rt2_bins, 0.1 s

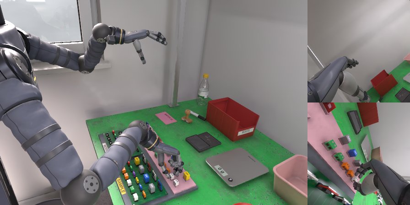R 527 -321 796, -2 -54 -84, 100 -5 0, 17, tips 15 31 124, 24 63 125, 6 63 125, -10 40 66, -22 39 60. L 587 -26 1191, 64 -18 -74, -72 20 -67, 96, tips 15 12 123, 21 -106 124, 4 -106 125, -13 -107 122, -28 -104 102. Base. Camera 164 -823 1421, 42 78 -46, 89 -46 3

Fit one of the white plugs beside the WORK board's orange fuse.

0 128 128 127 128 128 128 208 128 128 128 128 128 128 128 128 128 128 128 128 128 128 128 128 128 128 128 128 128 0 128 128 128 128 128 128 128 128 128 128 128 128 128 128 128 128 128 128
